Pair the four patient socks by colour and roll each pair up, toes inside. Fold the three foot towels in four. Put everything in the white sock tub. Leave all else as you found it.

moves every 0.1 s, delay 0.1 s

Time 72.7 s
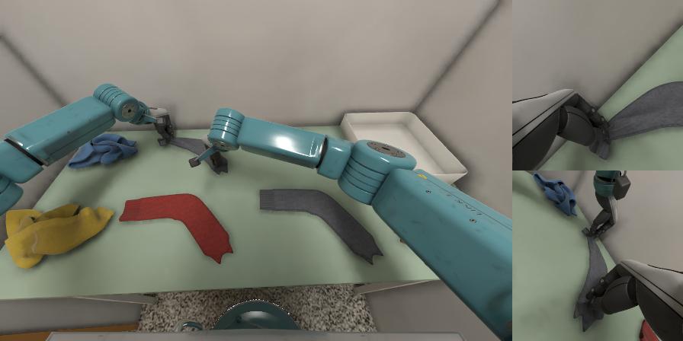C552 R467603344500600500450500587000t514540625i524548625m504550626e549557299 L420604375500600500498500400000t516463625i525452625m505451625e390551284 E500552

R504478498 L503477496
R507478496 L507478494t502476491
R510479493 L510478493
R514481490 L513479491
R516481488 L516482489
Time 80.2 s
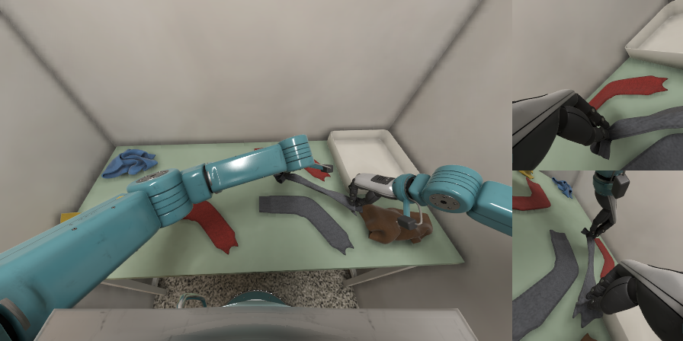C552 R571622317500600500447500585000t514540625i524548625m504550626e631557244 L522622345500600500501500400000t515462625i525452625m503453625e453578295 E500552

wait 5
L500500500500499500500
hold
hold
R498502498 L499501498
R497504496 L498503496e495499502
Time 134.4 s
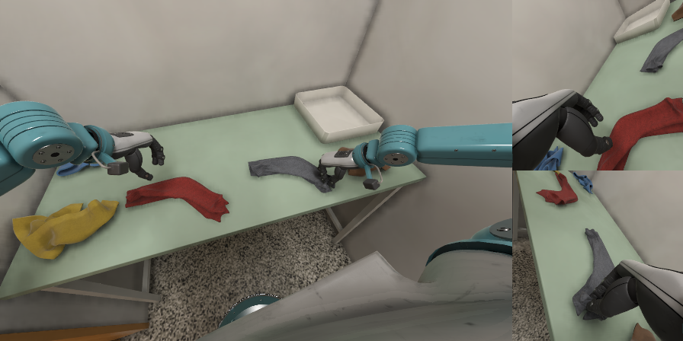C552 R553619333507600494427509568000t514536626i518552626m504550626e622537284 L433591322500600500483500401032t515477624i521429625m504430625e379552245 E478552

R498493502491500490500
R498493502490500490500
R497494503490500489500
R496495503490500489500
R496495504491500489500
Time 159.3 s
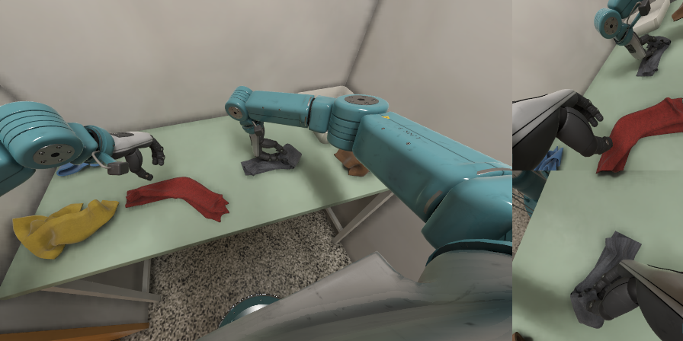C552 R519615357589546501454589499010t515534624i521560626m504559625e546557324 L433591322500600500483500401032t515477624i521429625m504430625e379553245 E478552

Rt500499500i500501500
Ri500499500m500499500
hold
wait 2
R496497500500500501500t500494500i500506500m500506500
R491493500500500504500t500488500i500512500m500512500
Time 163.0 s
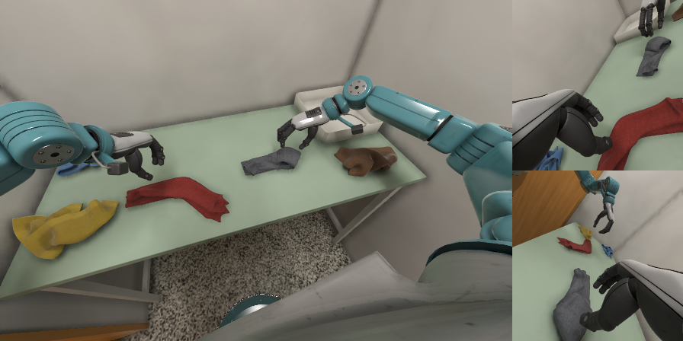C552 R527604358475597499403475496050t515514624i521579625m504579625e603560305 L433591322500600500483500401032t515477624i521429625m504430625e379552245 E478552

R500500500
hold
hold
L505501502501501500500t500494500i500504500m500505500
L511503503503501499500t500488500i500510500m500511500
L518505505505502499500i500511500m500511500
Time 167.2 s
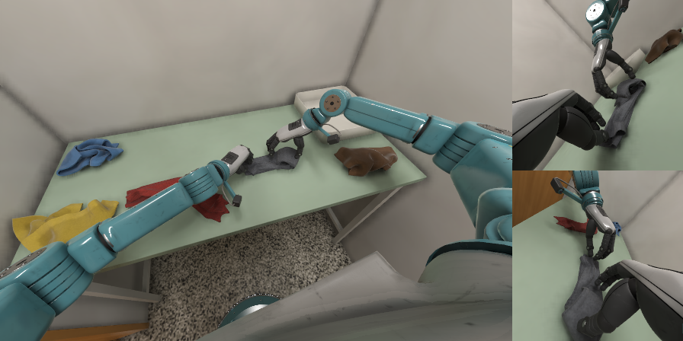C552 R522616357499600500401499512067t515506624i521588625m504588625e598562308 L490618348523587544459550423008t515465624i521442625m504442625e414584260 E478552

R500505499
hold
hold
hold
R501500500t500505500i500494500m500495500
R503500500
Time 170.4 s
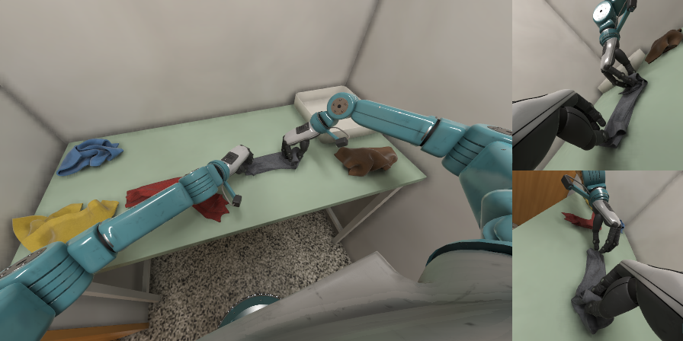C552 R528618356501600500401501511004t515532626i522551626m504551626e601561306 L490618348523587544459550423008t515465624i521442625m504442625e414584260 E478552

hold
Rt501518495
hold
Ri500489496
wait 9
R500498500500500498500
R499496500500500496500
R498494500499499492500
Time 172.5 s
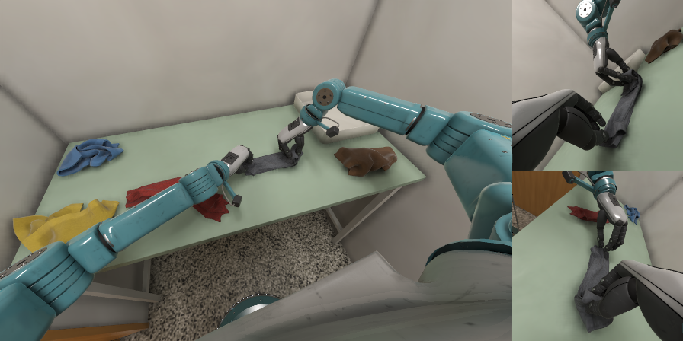C552 R529613352524597499403524507003t515533626i522551626m503551626e597557308 L491617343523587544460550423008t515465624i521442625m504442625e417583255 E478552

R496496501499498485500
R496497500499498486500
R496498500499498486500
R496498500500498485500
R496498500500498485500
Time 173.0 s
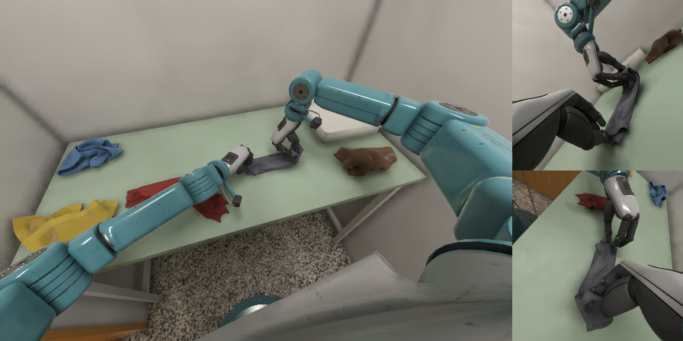C552 R528611353548588498413548504003t515532626i522550626m503551626e586556314 L491617343523587544460550423008t515465624i521442625m504442625e417583254 E478552

R497499500499498485500
R497499500499498485500
R496499500500498485500
R496500500500498485500
R497500500500498486500
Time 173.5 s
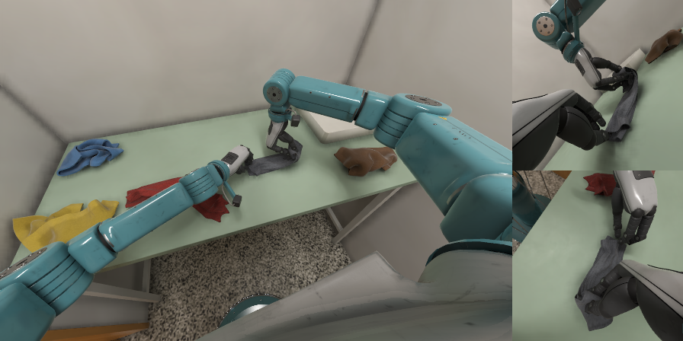C552 R527610353570571500429570501003t515532626i522550626m503551626e573555319 L491617343523587544460550423008t515465624i521442625m504442625e417583254 E478552

R497501500500498487500
R497501500500499488500
R498500500500499490500
R499500500500499493500
hold
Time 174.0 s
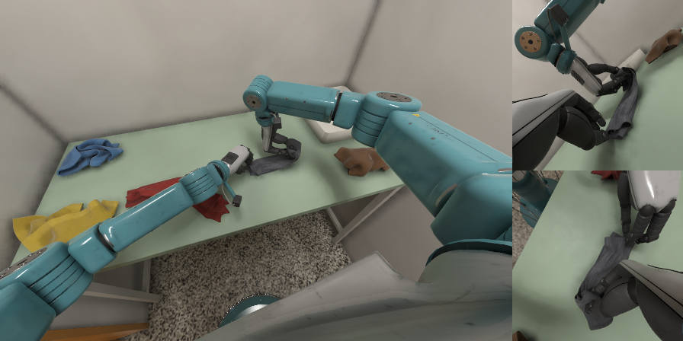C552 R527610353584555502445584499003t515532626i522550626m503551626e561555321 L491617343523587544460550423008t515465624i521442625m504442625e417583254 E478552

hold
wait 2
R498500499 L498500500500499500500
R497499499500499501500 L496499499500498500500
R495499499500498503500 L494498496500496500500e496502496
R493498499500498504500 L492497495500495500500
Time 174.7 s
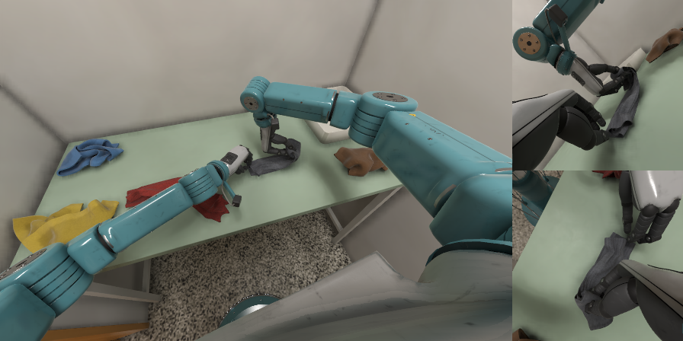C552 R526610353584554503446584499003t515532626i522550626m503551626e560555321 L491617343522587545461550422008t515465624i521442625m504442625e416583254 E478552

R491498499499497504500 L490497494500494500500
R490498499499496504500 L489497494500493500500
R490499498499496504500 L488497493500492500500
R490499498500497505500 L488497493500492500500
R489500498500497505500 L488497494500492500500
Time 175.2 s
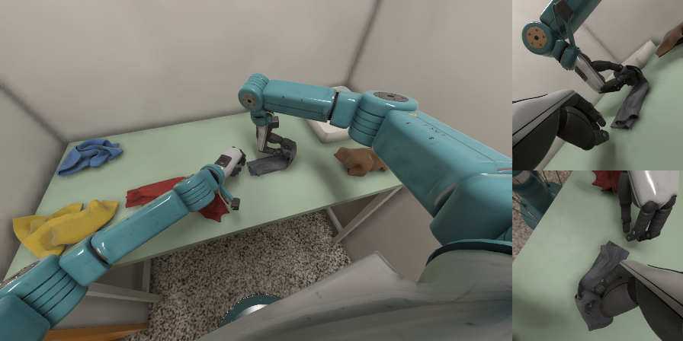C552 R521609352580560507440580495003t515532626i522550626m503551626e560555321 L485615340517587547470550419008t515465624i521442625m504442625e414586250 E478552

R489502498499496504500 L489498494500492500500
R489503498499496503500 L489498494500493500500
R490503498500497503500 L490498494500494501500
R492502499500498503500e498498501 L492498496500495501500
R494502499500498502500 L496499497500496500500
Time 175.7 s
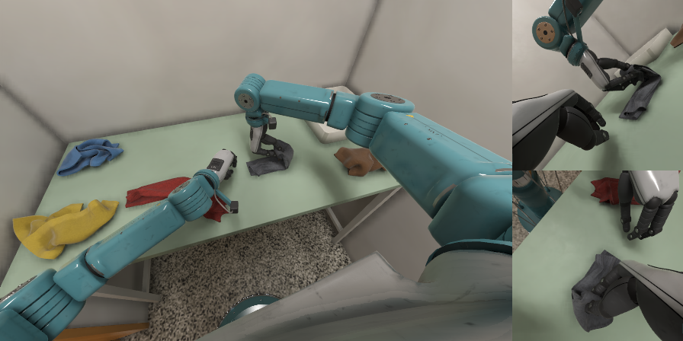C552 R515610351575565511435576490003t515532626i522550626m503551626e558556321 L479614337511587549481550415008t515465624i521442625m504442625e413590245 E478552

L498500499
hold
hold
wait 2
R502500500500501497500
R505501501500501494500
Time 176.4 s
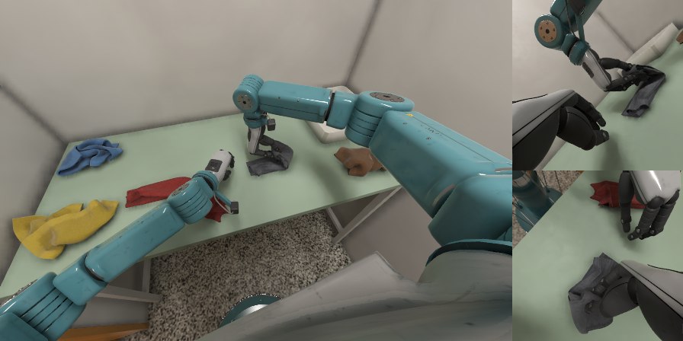C552 R513612355573567512434574490003t515532626i522550626m503551626e556556325 L476615341509587549484550415008t515465624i521442625m504442625e411592250 E478552

R507502501501501490500
R507503501502502488500
R506504501502502489500
R504505501501501491500
R500506500
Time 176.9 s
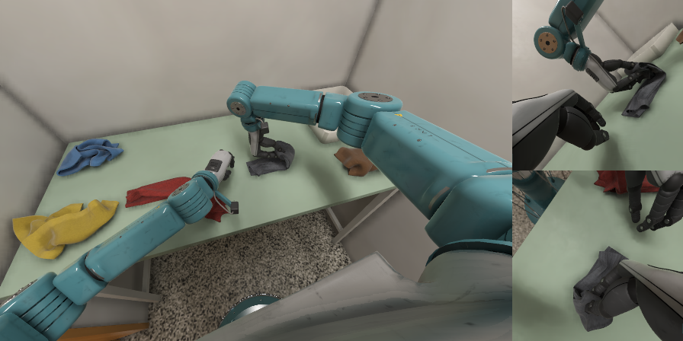C552 R516613356584554511447584493003t515532626i522550626m503551626e551556325 L476615341509587549483550415008t515465624i521442625m504442625e411592250 E478552

R496506500500499498500
R494506500500498500500
R493506499
R492505499500498502500
R492503499
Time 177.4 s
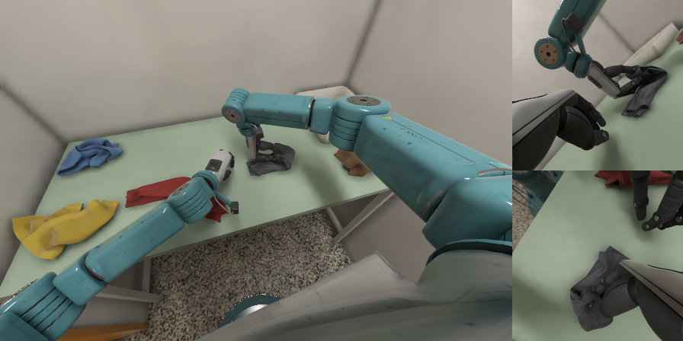C552 R514615356586550512451587492003t515532626i522550626m503551626e547558324 L476615341509587549483550415008t515465624i521442625m504442625e411592250 E478552

R495502499500499502500
R497501499500500502500
hold
R499500500
hold
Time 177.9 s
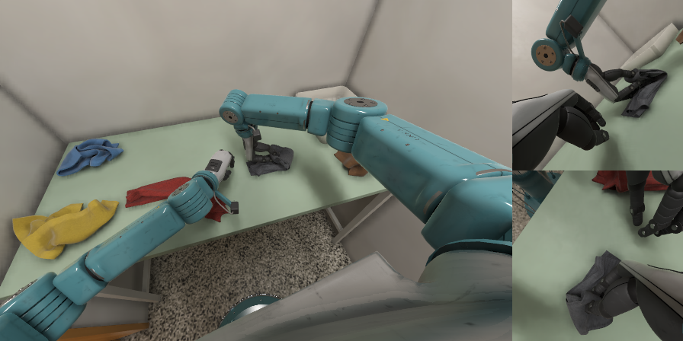C552 R512617355584553513448585492003t515532626i522550626m503551626e546558324 L476615341509587549483550415008t515465624i521442625m504442625e411592250 E478552

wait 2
R499500500500499501500
R497499499
R494499498499499502500
R492499498499498502500
R491499498500498502500
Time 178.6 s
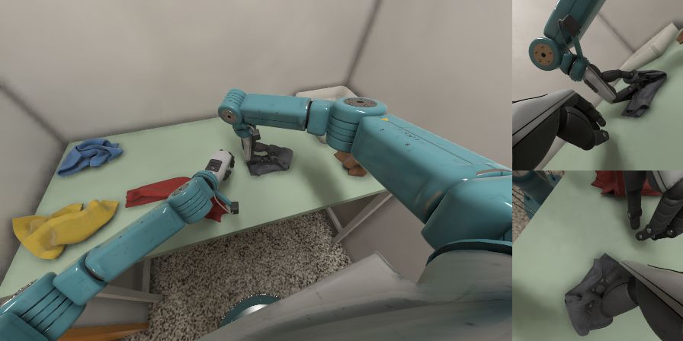C552 R510616355583555514446584490003t515532626i522550626m503551626e546558324 L476615341509587549483550415008t515465624i521442625m504442625e411592250 E478552

R491498498500498502500
R493498499499498502500
R495499499499499502500
hold
hold
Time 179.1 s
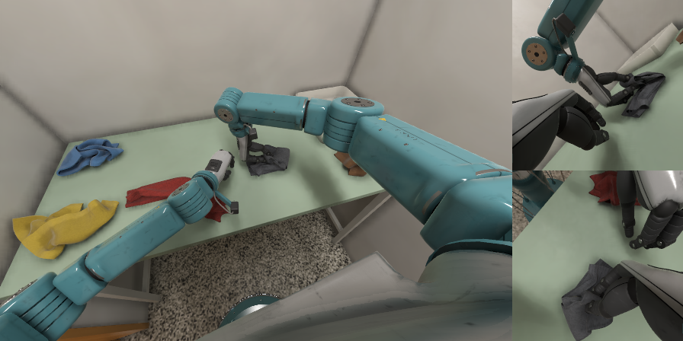C552 R506616354580558516444582488003t515532626i522550626m503551626e544558324 L476615341509587549483550415008t515465624i521442625m504442625e411592250 E478552

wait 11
R501501500
R502502500501501500500
R505504501
R506504501500502500500
R508503502500502500500
R509501502500502500500
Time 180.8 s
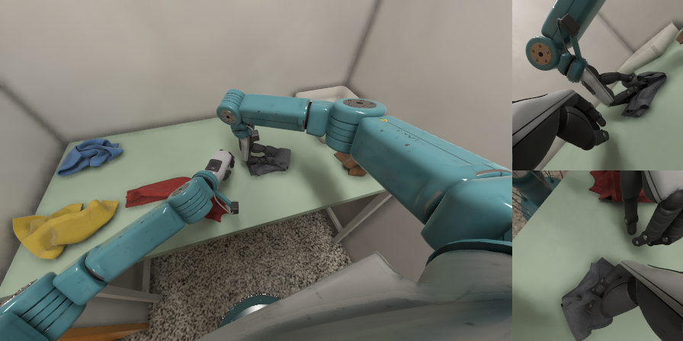C552 R508617354580558515443582490003t515532626i522550626m503551626e546559324 L476615341509587549483550415008t515465624i521442625m504442625e411592250 E478552

R510500502500502500500
R510500502500502500500
R509501502500502500500
R509501501500502500500
R507500501
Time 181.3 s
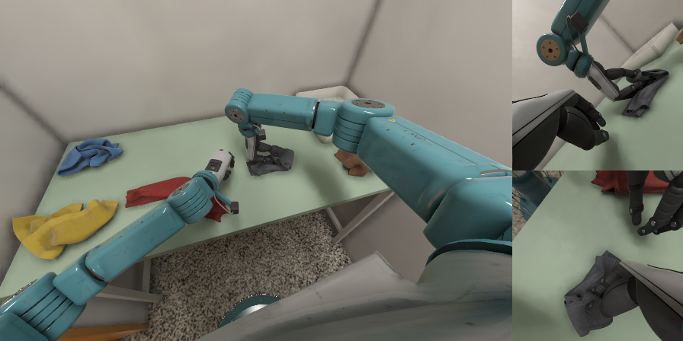C552 R513618355581558512443582492003t515532626i522550626m503551626e550559324 L476615341509587549483550415008t515465624i521442625m504442625e411592250 E478552

R505500501500501499500
hold
R501500500
hold
hold
hold
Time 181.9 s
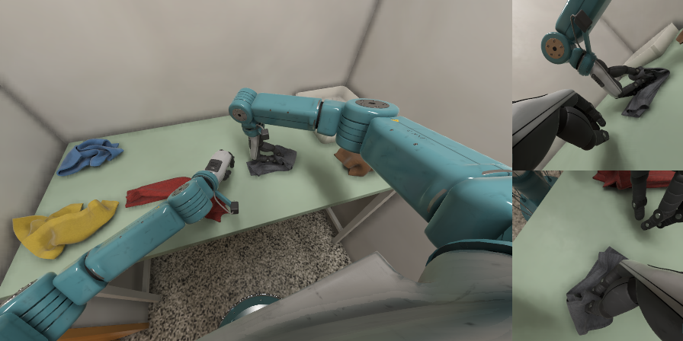C552 R515618356581557510443582493003t515532626i522550626m503551626e552559324 L476615341509587549483550415008t515465624i521442625m504442625e411592250 E478552

R502500500
R504500501500501500500
R506500501500502500500
R508500501500503500500
R510500501500503501500
R511500501500504501500
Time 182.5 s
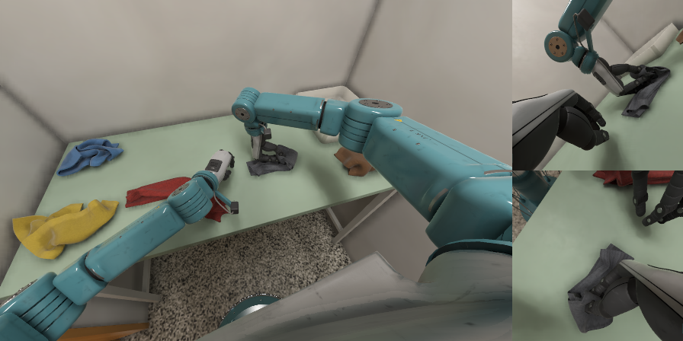C552 R518617356582557508443582495003t515532626i522550626m503551626e554559324 L476615341509587549483550415008t515465624i521442625m504442625e411592250 E478552

R510500501500504500500
R510500502500503500500
R507499501500502500500
R505499501e503496501
hold
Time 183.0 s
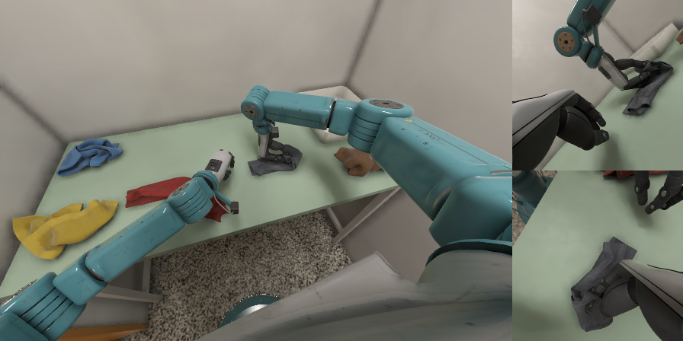C552 R523617356582558504442582498003t515532626i522550626m503551626e558559324 L476615341509587549483550415008t515465624i521442625m504442625e411592250 E478552

hold
hold
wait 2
R501500500
R502499500t501516495i499494497m501497498
R502498500t501508497i499503500m501504499
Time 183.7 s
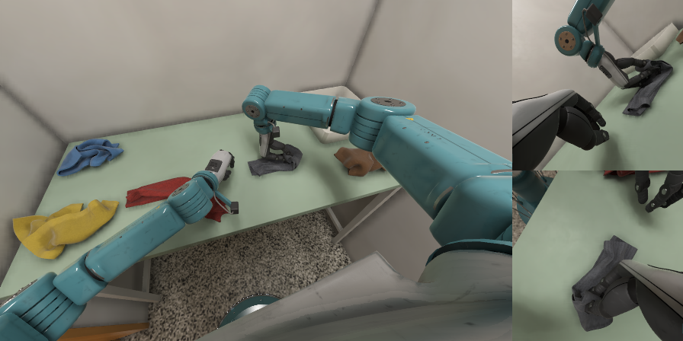C552 R525616352582558504442582498003t515532626i522550626m503551626e560557320 L478613336509587549484550415008t515465624i521442625m504442625e414590244 E478552

R501497500t500501498i499510500m500509499
R501497500t500500499i499513501m500509500
R502498500t500500499i500513499m500508500
R501499500i500507498m500504500
Ri500500499m500501500
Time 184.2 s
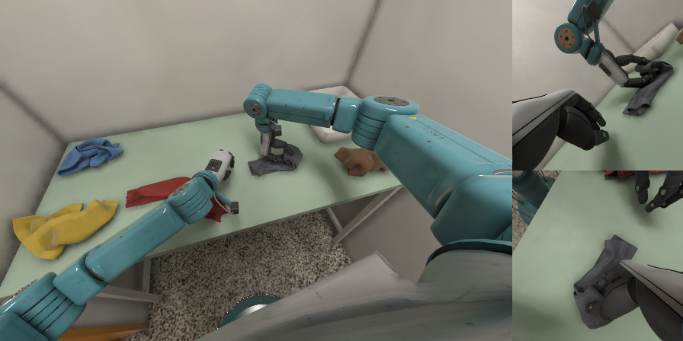C552 R526615352582558504442582498015t515533624i521563626m504562625e561557321 L478613336509587549484550415008t515465624i521442625m504442625e414590244 E478552

Rm500499500
Rt500501500i500502501m500501500
Rt501506499i500500499m500499500
R499500500t501509498i500497499m500498499
R496500500t501510497i500495498m500497499
R493499499499499501500i500496499
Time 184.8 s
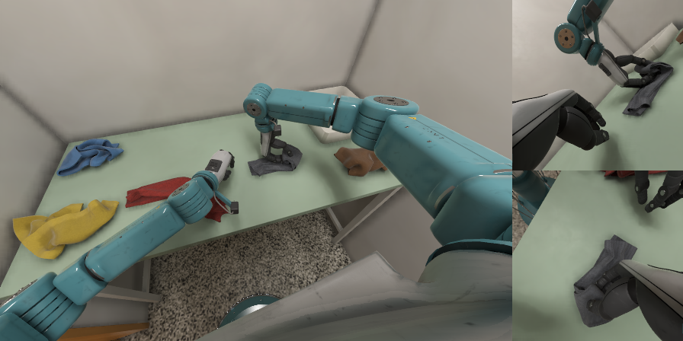C552 R525615352582558504442582498008t516539623i521562624m504561625e561557321 L478613336509587549484550415008t515465624i521442625m504442625e414590244 E478552

R489499499t500504499i500498500
R488498499500498502500t500503499
R487498499500498503500i500499500
R488496499499499506500t500501500m500499500
R489494499499500508500t500499500i500501500
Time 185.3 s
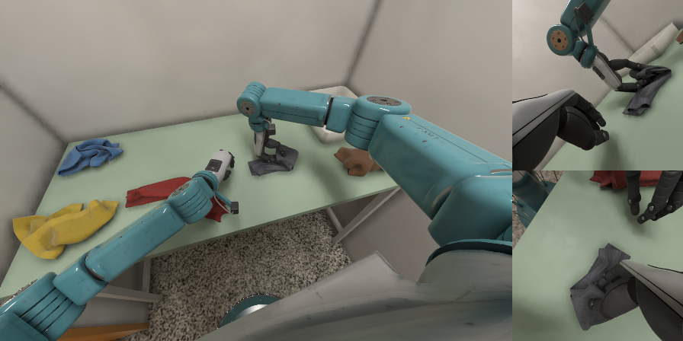C552 R519614352579561506439579495006t515540623i521561625m504561624e558557321 L478613336509587549484550415008t515465624i521442625m504442625e414590244 E478552

R492492500499500510500
R493490500499500511500t500499500
R495490500500500511500i500501500
R498491500500500509500
R499495500499500506500
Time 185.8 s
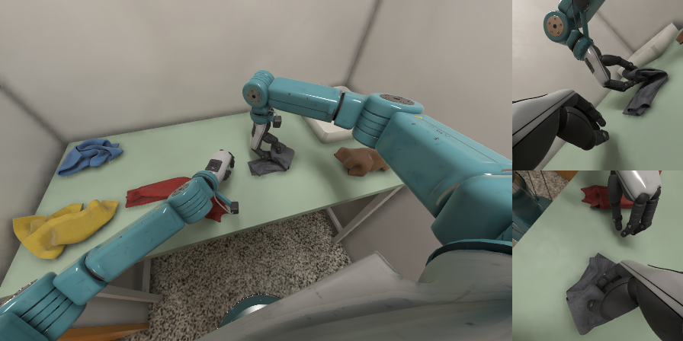C552 R515610352567574505426567494009t515538623i521563625m504560625e562556321 L478613336509587549484550415008t515465624i521442625m504442625e414590244 E478552

Rt500501500i500499500
R500500500t500502500i500498500
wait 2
Rt501500500
Rt500499500i500501500
R501501500501500497500
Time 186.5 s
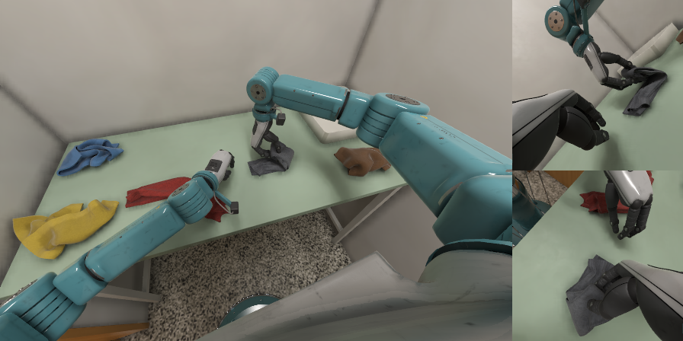C552 R515609351564577504424564493008t516538624i521562625m504560625e564556320 L478613336509587549484550415008t515465624i521442625m504442625e414590244 E478552

R503502500501499493500t500499500
R505504500501499489500
R506505500502499487500
R509505500502499488500m500500501
R511505500501500490500
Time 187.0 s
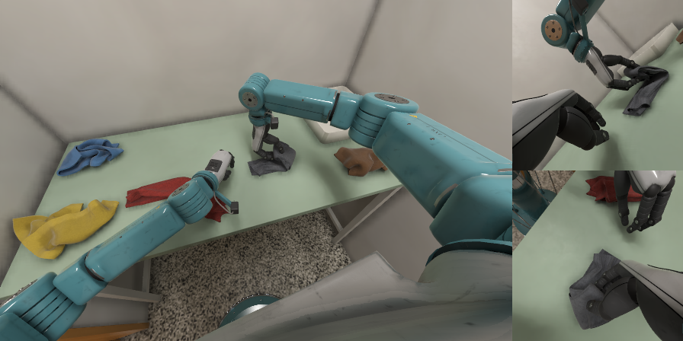C552 R518610352576565507435576494010t515536624i521563625m504560625e560555321 L478613336509587549484550415008t515465624i521442625m504442625e414590244 E478552

R513504501500501493500
R514503501500502496500t500499500
R515503501500503498500
R513503501500504499500
R506504501
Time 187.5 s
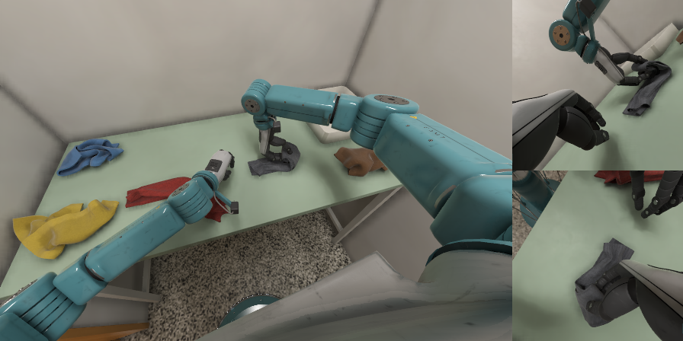C552 R525612352581558505442582497011t515536624i521563625m504560626e561556321 L478613336509587549484550415008t515465624i521442625m504442625e414590244 E478552

R500505500500501501500
R497505499500500502500
R496504499500500503500
R497503500
hold
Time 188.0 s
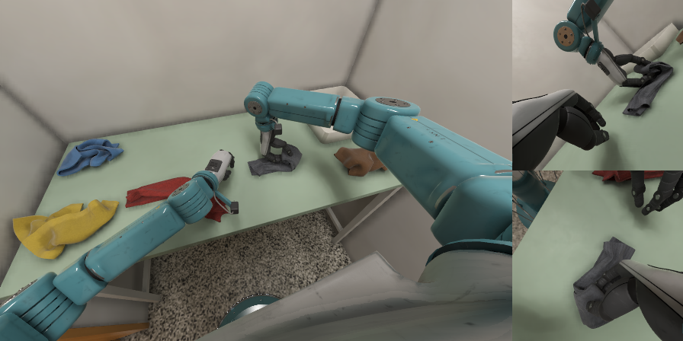C552 R525614352580560503440580498011t515535624i521563625m504560626e562557320 L478613336509587549484550415008t515465624i521442625m504442625e414590244 E478552

hold
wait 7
R501498500500500501500i500501500m500501499
R502497500500500503500t500496501i500503501m500504500
R502497500500500504500t500489501i500507500m500509500
R502497500500500504500t500487500i500508500m500511500e509495501
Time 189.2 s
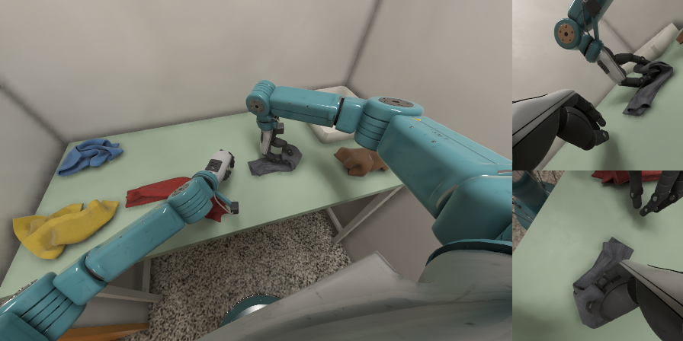C552 R525614352578562503438578498016t515533624i521566626m504563625e563557320 L478613336509587549484550415008t515465624i521442625m504442625e414590244 E478552

R502497500500500503500t500490500
R503496500500500503500
R502496500500500504500
R502497500500500504500
hold
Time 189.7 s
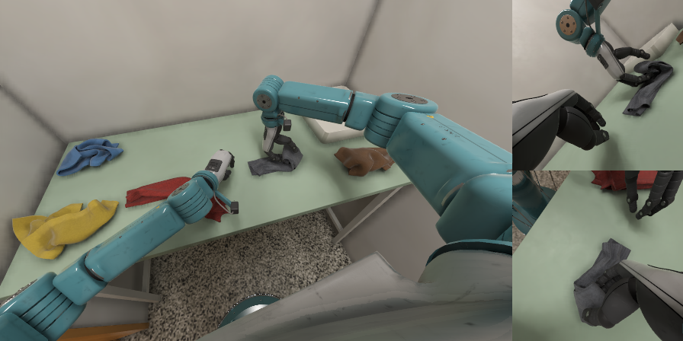C552 R525613356574567503433574498036t515522624i521573625m504573625e566556324 L476614341509587549483550415008t515465624i521442625m504442625e411592250 E478552

R501500500
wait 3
R499501499
R497501498
R495502496499499500500
R493503494
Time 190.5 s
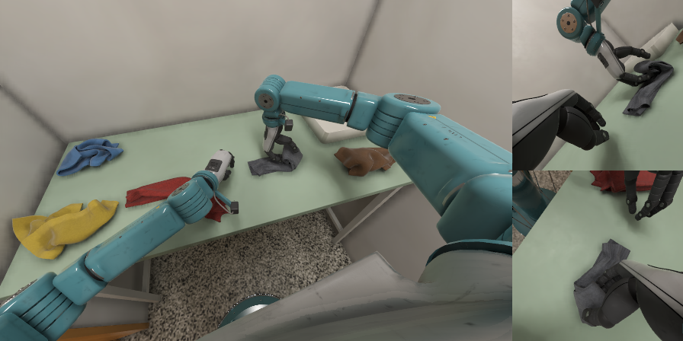C552 R524613356573568503432573498036t515522624i521573625m504573625e567557324 L476614341509587549483550415008t515465624i521442625m504442625e411592250 E478552

R493503493
R494501492
R495500491
R496500490
R496500490500500501500
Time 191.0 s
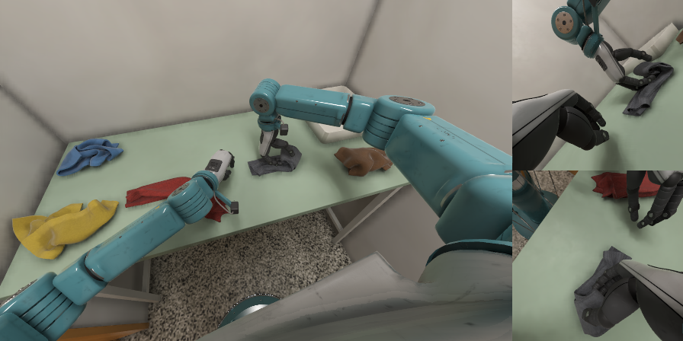C552 R521614352573568503432573497036t515522624i521573625m504573625e566558324 L476614341509587549483550415008t515465624i521442625m504442625e411592250 E478552

R497500490
R498500489499500501500
R499500488499500501500
R500500488500501502500
R500499489
